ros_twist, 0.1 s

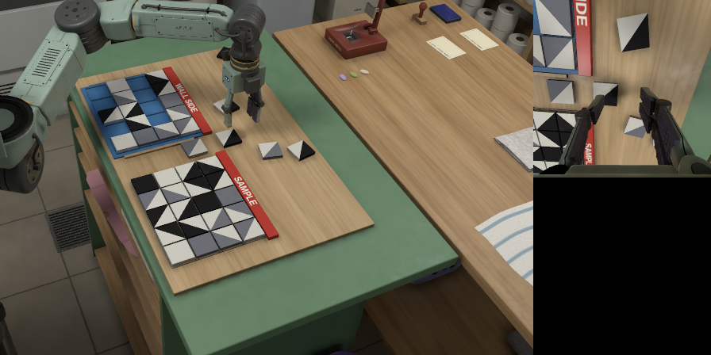R 754 70 72, 0 0 -100, 100 7 0, 56. Base. Camera 192 -1008 1081, 37 61 -70, 89 -45 8

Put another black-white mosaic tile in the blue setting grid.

twist: {linear: {x: 0.163, y: -0.166, z: -0.011}, angular: {x: 0.03, y: -0.08, z: 0.19}}
gripper: {position: 0.056}
cmd_vel: {linear: {x: 0.000, y: 0.000}, angular: {z: 0.00}}
